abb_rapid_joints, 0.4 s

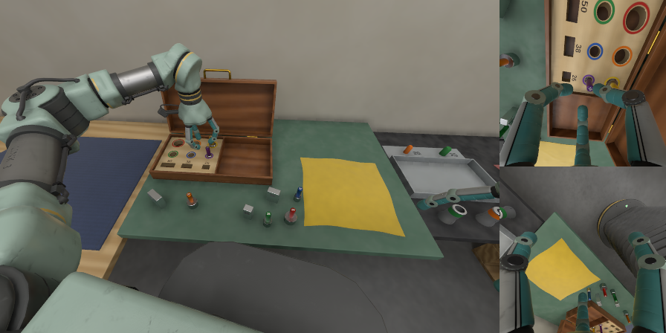R joints 115 72 -94 130 -114 124 77, 335 -333 1058, 0 1 -100, -50 87 1, 142, tips 0 -82 147, 71 41 147, -71 41 147. L joints 90 48 -85 91 -129 115 56, 537 299 967, 2 0 -100, 64 77 1, 36, tips 0 26 147, 22 -13 147, -23 -13 147. Torso joints 355. Base. Head 15 48. Camera 101 19 1388, 64 17 -75, 25 -97 0
T_ROB_R: MoveAbsJ [114.9,72.0,-93.6,130.4,-114.2,124.0,76.8], vmax, fine, tool0;
T_ROB_R: g_MoveTo 142.1;
T_ROB_R: Set_thumb [0.0,-81.8,146.7];
T_ROB_R: Set_index [70.7,40.7,146.7];
T_ROB_R: Set_middle [-70.8,40.7,146.7];
T_ROB_L: MoveAbsJ [89.9,47.8,-85.0,91.3,-129.2,115.5,55.6], vmax, fine, tool0;
T_ROB_L: g_MoveTo 36.4;
T_ROB_L: Set_thumb [0.0,26.3,146.7];
T_ROB_L: Set_index [22.2,-12.7,146.6];
T_ROB_L: Set_middle [-23.1,-13.4,146.5];
Set_torso [355.5];
Set_base [0.0,0.0,0.0];
Set_head [14.6,48.1];

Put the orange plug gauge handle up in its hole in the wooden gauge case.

T_ROB_R: MoveAbsJ [114.9,71.9,-93.7,130.4,-114.3,124.0,76.8], vmax, fine, tool0;
T_ROB_L: MoveAbsJ [87.0,57.6,-81.2,118.2,-128.6,118.0,71.3], vmax, fine, tool0;
T_ROB_L: g_MoveTo 35.8;
T_ROB_L: Set_thumb [0.0,26.2,146.8];
T_ROB_L: Set_index [22.5,-13.5,146.6];
T_ROB_L: Set_middle [-22.1,-13.2,146.5];
Set_base [0.2,0.0,0.0];
Set_head [14.4,48.1];
